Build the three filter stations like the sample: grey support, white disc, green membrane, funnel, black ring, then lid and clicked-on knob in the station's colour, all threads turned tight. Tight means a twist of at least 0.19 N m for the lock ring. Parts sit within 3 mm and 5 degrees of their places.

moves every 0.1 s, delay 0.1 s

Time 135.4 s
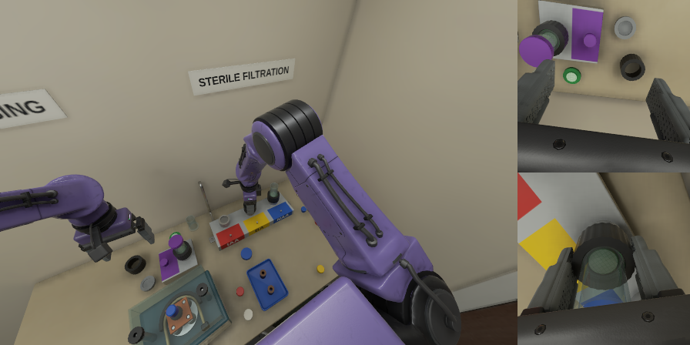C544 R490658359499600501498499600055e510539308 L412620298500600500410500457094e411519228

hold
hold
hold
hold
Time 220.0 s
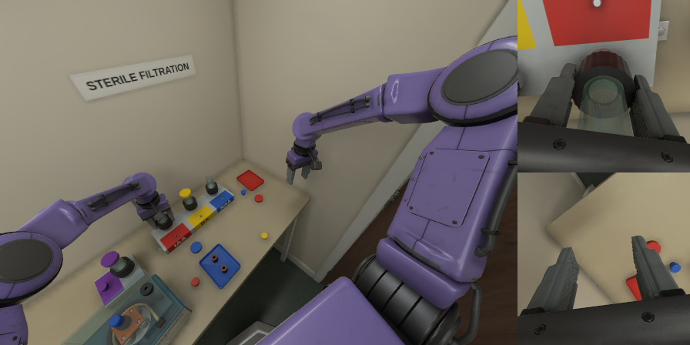C544 R537620363500600500409500458056e569519301 L404658340500600500411500453055e413566265

L501499500500578500500
L501499500500578500500
L501499500500578500500
L501499500500578500500
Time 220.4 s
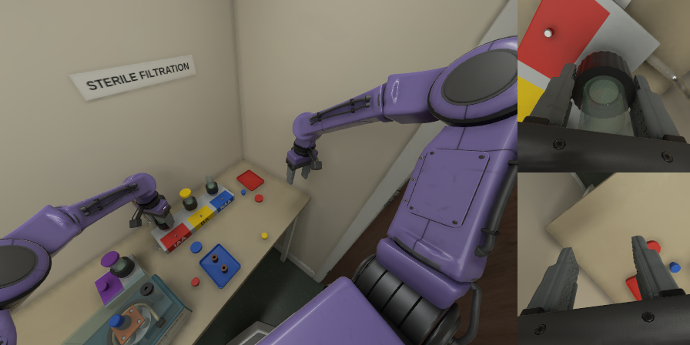C544 R537620363500600500409500458056e570519301 L404658340500600500406500534055e409568264

L501499500500578500500e489512496
L501499500500578500500
L501499500500574500500
L501499500500555500500
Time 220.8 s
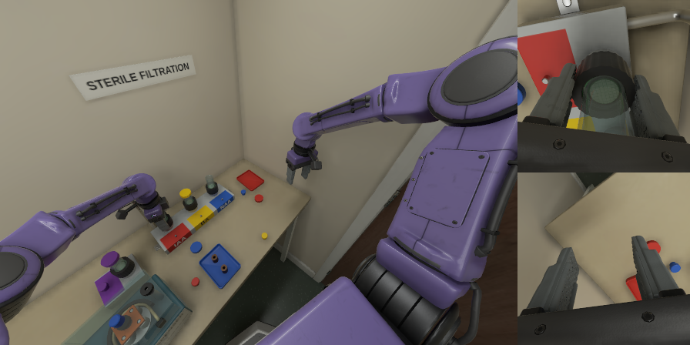C544 R537620363500600500409500458056e570519301 L404659340500600500462500592055e406571262

L501499500500533500500
hold
hold
hold
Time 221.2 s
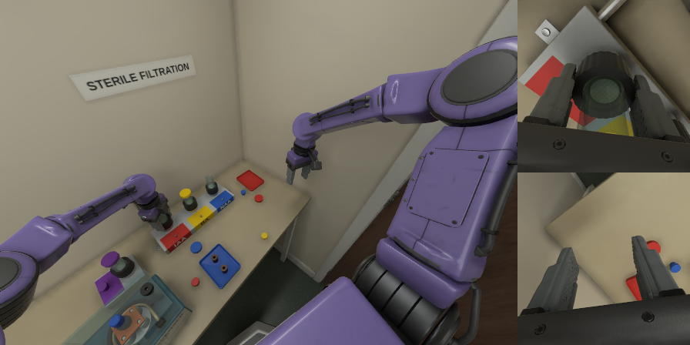C544 R537620363500600500409500458056e569519301 L404659340500600500509500600055e404573262

hold
L501499500500477500510
L501499500500454500509
L500499499500435500500e506492504
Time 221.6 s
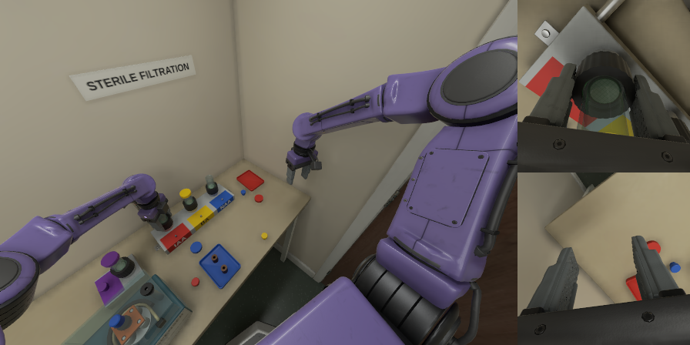C544 R537620363500600500409500458056e569519301 L404659340500600501507499600063e404573262

L500500499500427500500
L499500500500424500500
L500500500500423499500
L500500500500423500500
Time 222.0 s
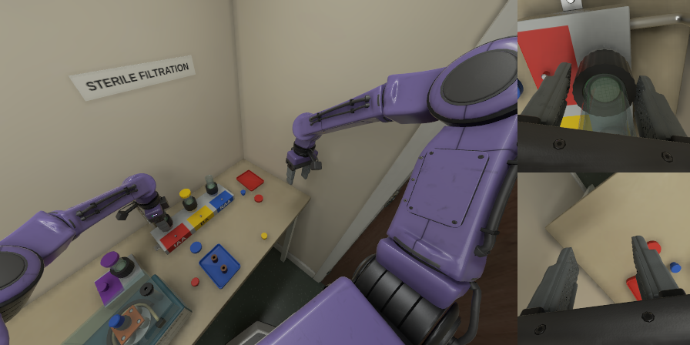C544 R537620363500600500409500458056e569519301 L404659340500600500439499580064e406570263

L500499500500423500500e509493504
L500500499500423500500
L499499500500423500500
L500500499500424500500
